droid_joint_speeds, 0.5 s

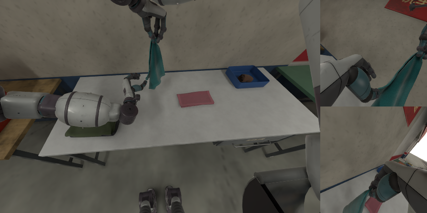R joints 130 20 -106 97 74 -108 134, 742 -44 1253, 18 -7 -98, 45 -88 15, 0, tips 21 47 153, 30 62 155, 9 61 154. L joints 94 43 -117 124 150 86 0, 680 58 1049, 76 -60 -25, -65 -70 -29, 36, tips 22 -30 153, 30 -86 154, 6 -86 155. Torso joints 522. Base. Head -6 54. Camera 156 -7 1486, 58 -6 -81, -10 -100 0

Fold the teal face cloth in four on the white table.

[0.00, 0.00, 0.00, 0.00, 0.00, 0.00, 0.00, 1.00, 0.000, 0.000, 0.000, 0.000, 0.000, 0.000, 0.000, 0.000, 0.000, -0.02, -0.08, 0.04, -0.10, 0.03, -0.02, 0.00, 0.70, 0.000, 0.000, 0.000, 0.000, 0.000, 0.000, 0.000, 0.000, 0.000, 0.000, 0.000, 0.000, 0.000, 0.00, 0.00]
